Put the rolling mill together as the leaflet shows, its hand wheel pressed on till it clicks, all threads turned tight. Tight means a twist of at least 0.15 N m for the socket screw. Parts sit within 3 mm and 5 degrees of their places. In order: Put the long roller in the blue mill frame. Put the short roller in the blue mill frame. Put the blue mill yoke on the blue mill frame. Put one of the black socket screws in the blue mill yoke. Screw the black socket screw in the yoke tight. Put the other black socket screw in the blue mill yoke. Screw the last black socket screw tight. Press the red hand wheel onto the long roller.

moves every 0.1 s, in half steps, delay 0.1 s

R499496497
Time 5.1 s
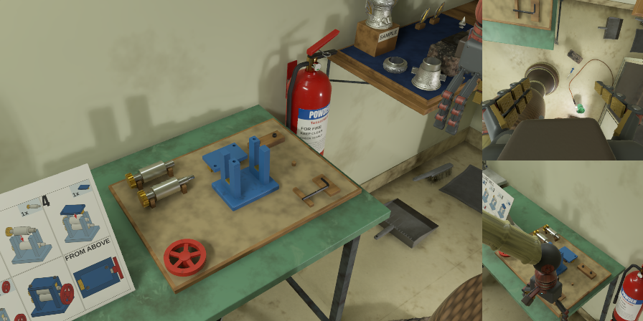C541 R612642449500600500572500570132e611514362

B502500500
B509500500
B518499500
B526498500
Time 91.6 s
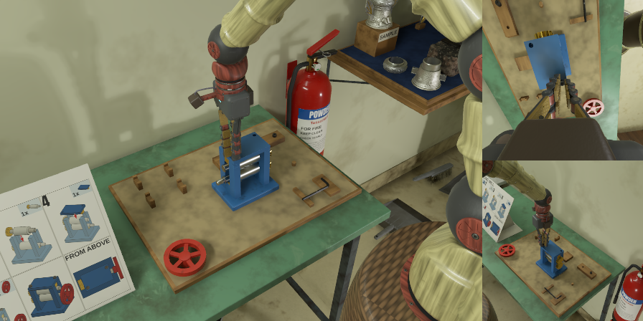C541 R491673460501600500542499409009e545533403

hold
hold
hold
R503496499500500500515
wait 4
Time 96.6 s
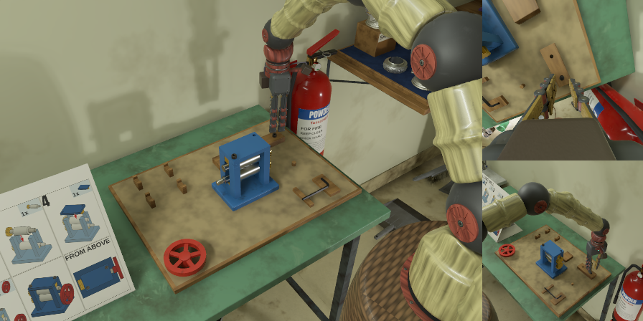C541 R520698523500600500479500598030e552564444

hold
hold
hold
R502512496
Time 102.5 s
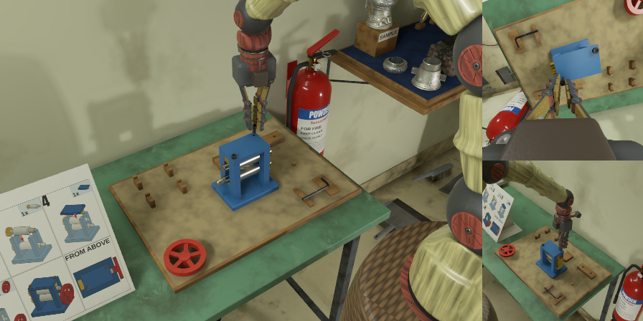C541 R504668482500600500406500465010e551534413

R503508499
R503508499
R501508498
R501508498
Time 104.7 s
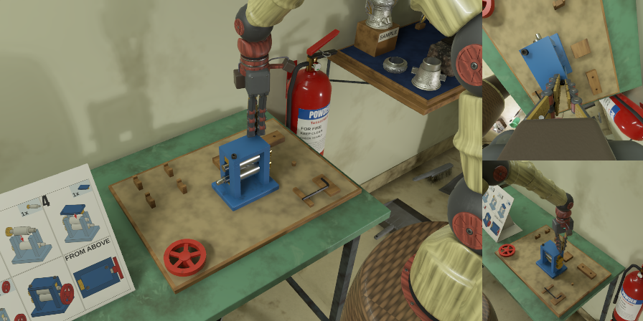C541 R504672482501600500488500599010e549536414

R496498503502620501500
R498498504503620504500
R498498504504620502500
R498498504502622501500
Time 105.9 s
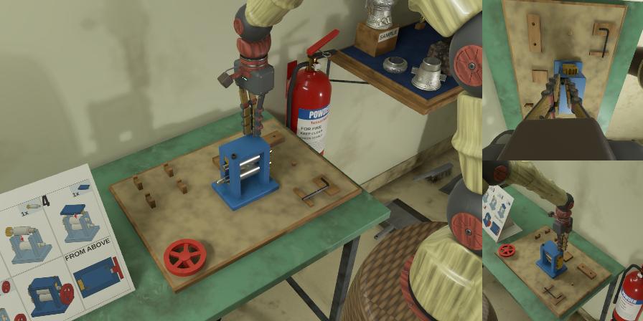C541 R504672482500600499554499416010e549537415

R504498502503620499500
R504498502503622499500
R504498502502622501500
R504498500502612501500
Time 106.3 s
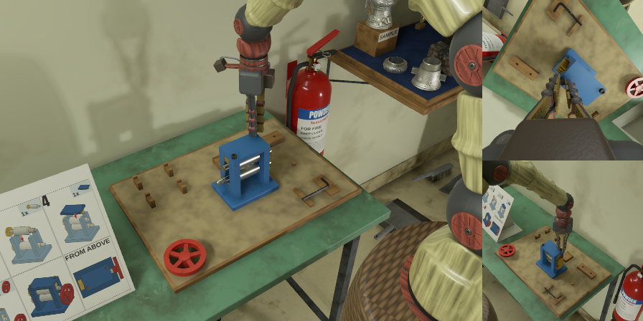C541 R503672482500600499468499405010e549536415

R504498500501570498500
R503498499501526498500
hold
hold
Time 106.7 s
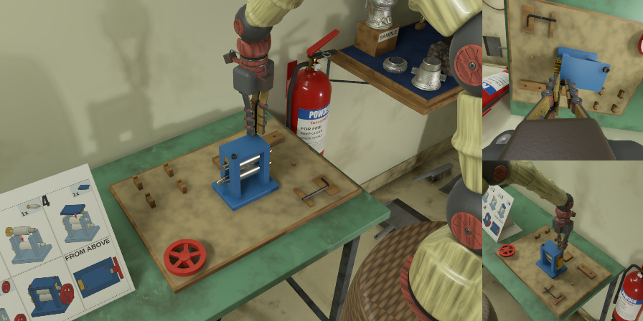C541 R503672482500600500431500427010e550536414

R503498499500500500510
R503498499500500500509
hold
hold
hold
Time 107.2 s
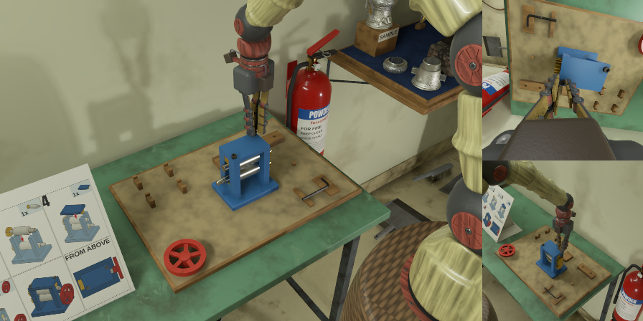C541 R504672482500600500431500428018e550536414

hold
R501498498500492500500
R503498499500450500500
R503498499500406500500
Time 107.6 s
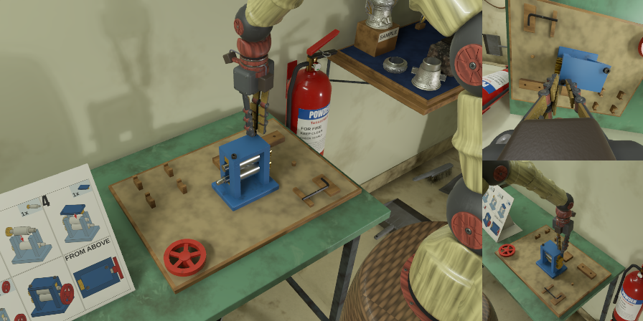C541 R504672482500600500436500423019e550536414

R501498498500386500500
R501498498500382500500
R501498498500380500500
R503496499500380500500
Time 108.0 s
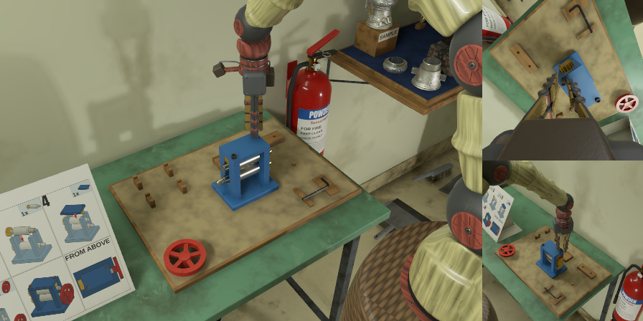C541 R504673482500600500526500403019e549537415

R503496499500382500500
R503498499500382500500
R501498498500382500500
R501498498500380500500
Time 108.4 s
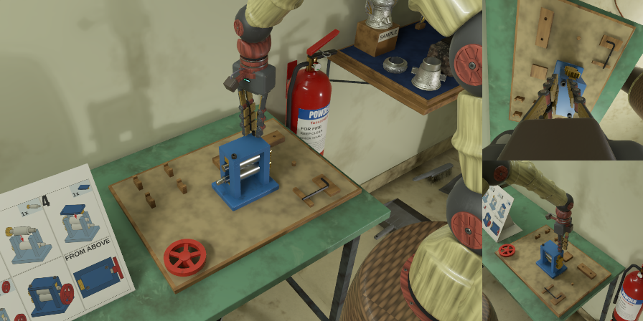C541 R504673483500600500586500449019e549537415

R501498498500380500500
R503498499500382500500
R503498499498382499500
R503498499498382499500
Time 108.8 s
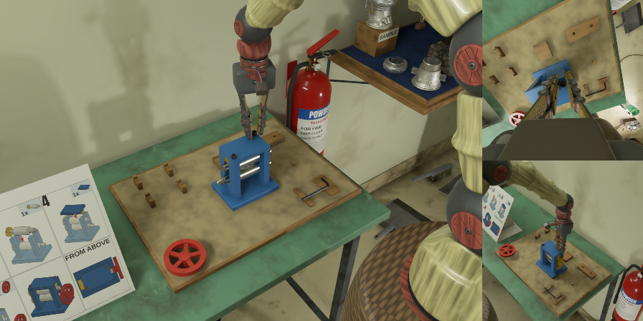C541 R504673483500600500594500534019e549537415

R501498498500380500500
R501496498502388501481
R501496498500430500500
hold
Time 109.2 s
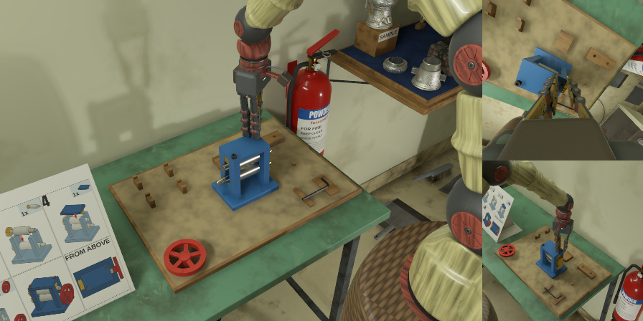C541 R504673483500600500539500592019e549537415

hold
hold
R503496499
hold
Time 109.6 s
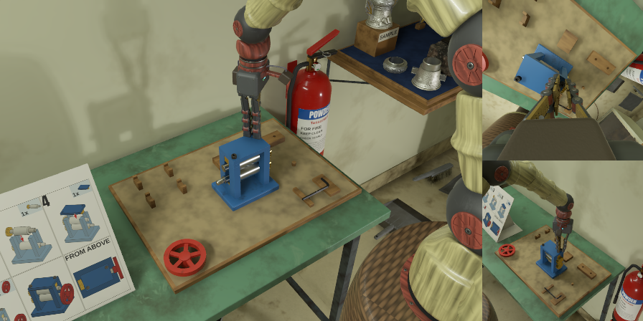C541 R503673482501600499535500594012e549537415

hold
R503496499502508501500
R503496499502548501500
R503496499500592500500
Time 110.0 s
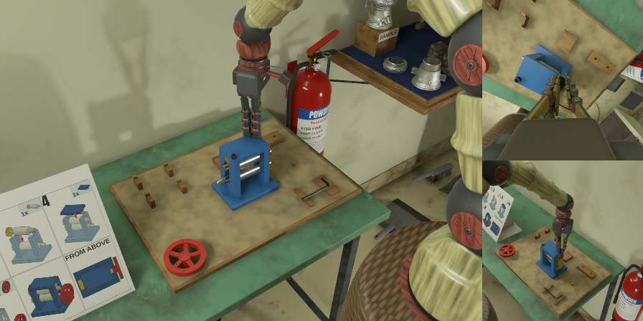C541 R504673482500600500541500591011e549537415

R502496501500614500500
R500496500500618500500
R500496500502620501500
R500496500502620501500
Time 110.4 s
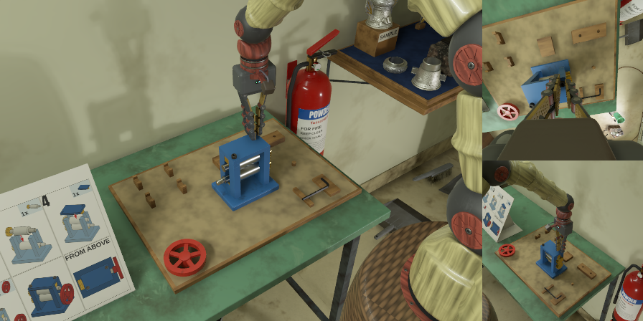C541 R504673482500600499595500531010e549537415

R499494502502618501500
R499494502500618500500
R499494502502618501500
R499494502503620499500
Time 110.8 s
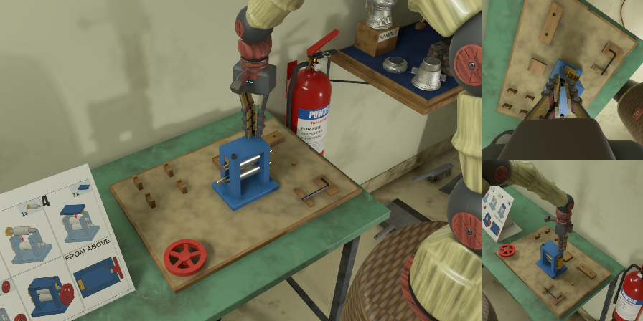C541 R504673482500600499584499446010e549537415

R499494502503620499500
R499494502502618501500
R499494502502618501500
R500494504502620501500
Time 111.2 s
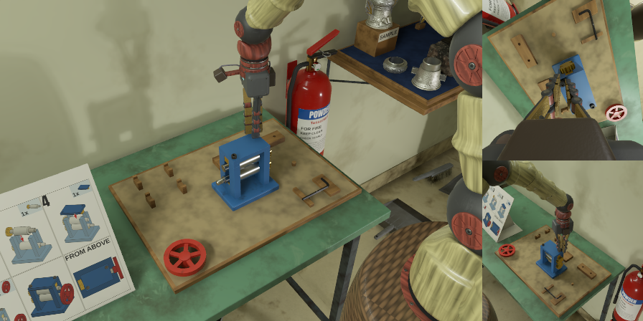C541 R504673482500600499511499401010e549537415

R500494504502620501500
R500494504502610501500
R501494503502568501500
R501494503502526501500
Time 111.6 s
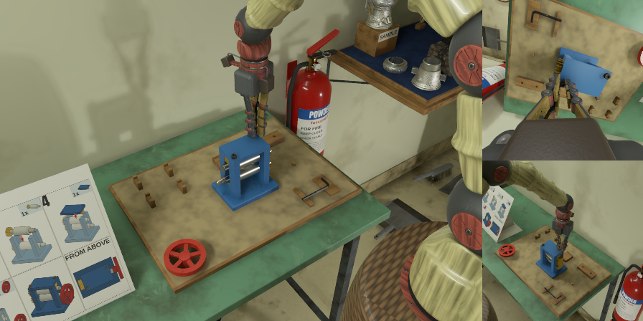C541 R504673482500600499435500424010e549537415

hold
hold
R503496499500500500500
hold
hold
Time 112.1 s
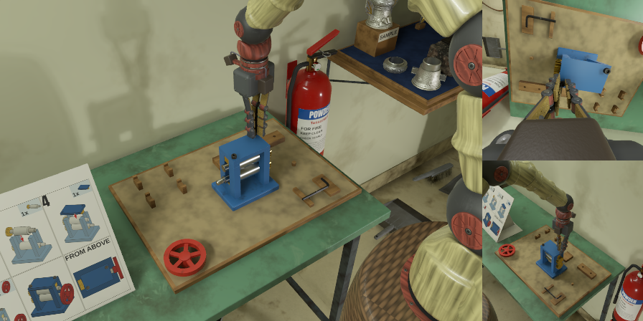C541 R504674482500600499431500428010e549537415

hold
R503496499500500500500
hold
hold
hold
R503496499500500500510
R503496499500500500509
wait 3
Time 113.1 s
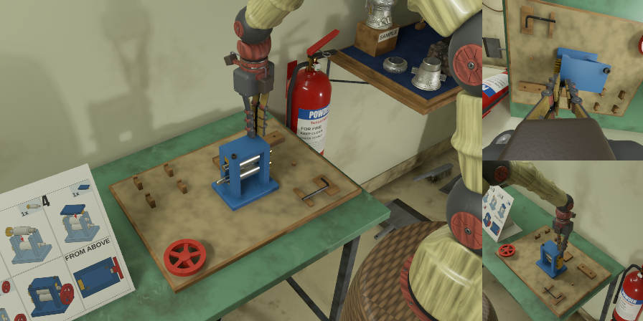C541 R504673482500600499431500428011e549537415

hold
hold
R501498498502470501500
R500496500502426501500
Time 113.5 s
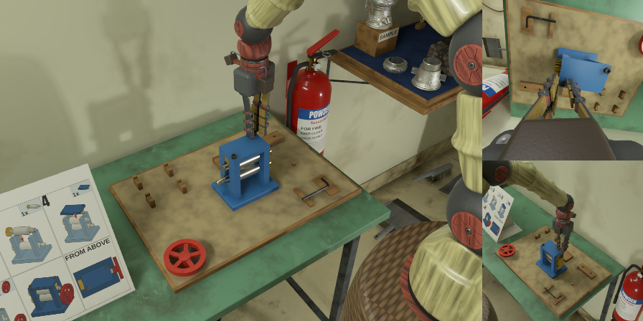C541 R504673482500600499432500426019e549537415

R501494503502396501500
R502496501500384500500
R501496498500380500500
R501496498500380500500
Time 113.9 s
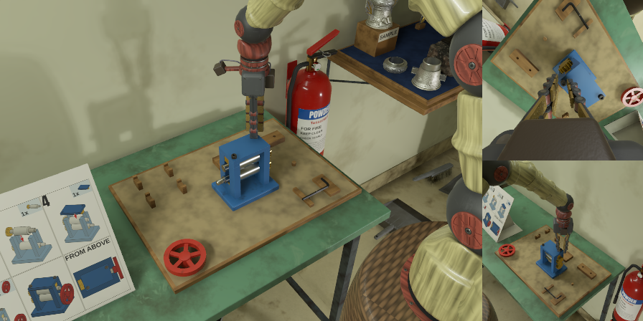C541 R504673482500600500503500400019e549537415

R501496498500380500500
R503498499500380500500
R503498499500380500500
R503498499500380500500
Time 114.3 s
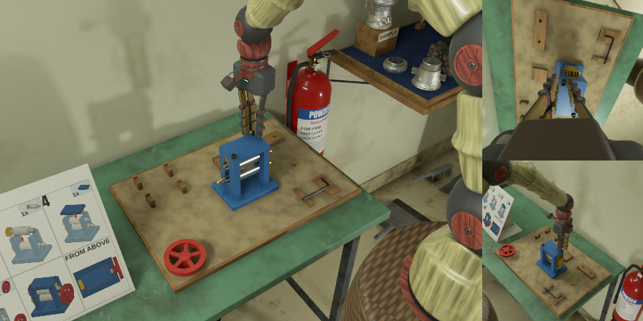C541 R504673483500600500580500440019e549537415

R501496498500380500500
R501496498500380500500
R501496498500380500500
R503496499500380500500
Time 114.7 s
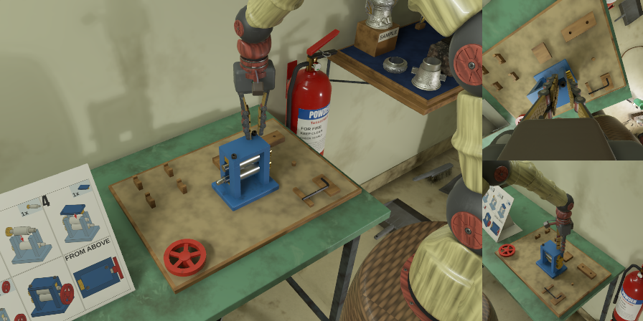C541 R504673483500600500597500525019e549537415

R503496499500380500500
R501498498500380500500
R501498498500380500500
R501496498501380498500
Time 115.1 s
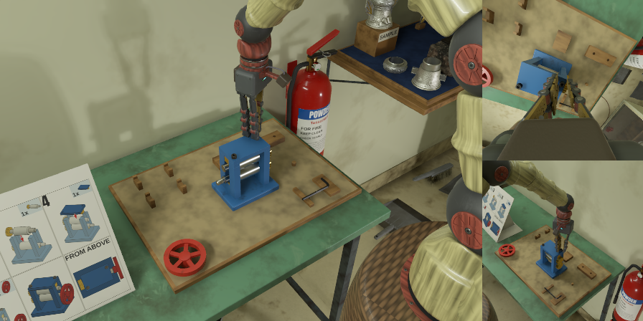C541 R504673483500600499531500595019e549537415

R503496499500380500500
R502496496500378500500
R503498499500378500500
R501496498500380500500
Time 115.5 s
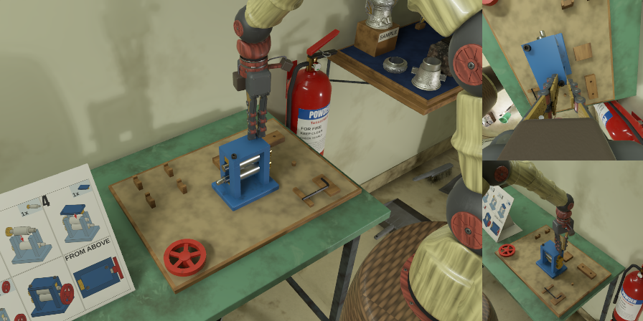C541 R504673483500600500444500583019e549537415

R501498498500380500500
R501496498500380500500
R503496499500380500500
R503496499500380500500
